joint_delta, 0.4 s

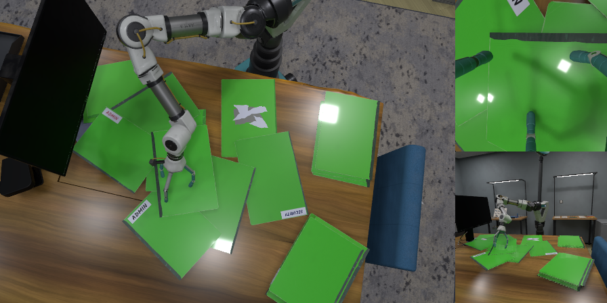R joints 58 120 -90 121 52 -41 -97, 307 -749 41, 27 -38 -88, -50 73 -47, 126, tips 0 -69 200, 60 35 200, -60 34 200. Torso joints 262. Base. Camera 596 -696 1418, -20 15 -97, 59 81 1

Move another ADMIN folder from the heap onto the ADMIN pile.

R499475519454538501462501t500500500i500503500m500502499 T499 B487518500
